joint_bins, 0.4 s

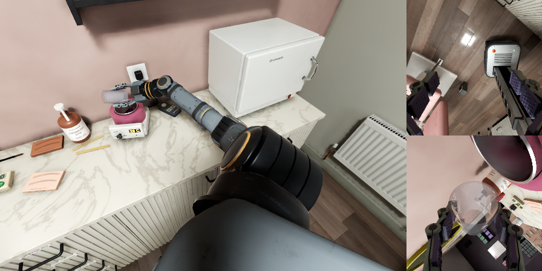R joints 23 44 64 103 -44 68, 690 -458 1032, 89 37 -27, -44 58 -68, 55. L joints 0 136 118 132 -70 20, 402 336 1172, 0 0 -100, 0 -100 0, 106. Torso joints 757. Camera 90 -71 1490, 31 -59 -75, -89 -46 0

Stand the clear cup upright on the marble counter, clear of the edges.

96 149 179 74 136 163 123 128 128 128 128 128 128 255 128
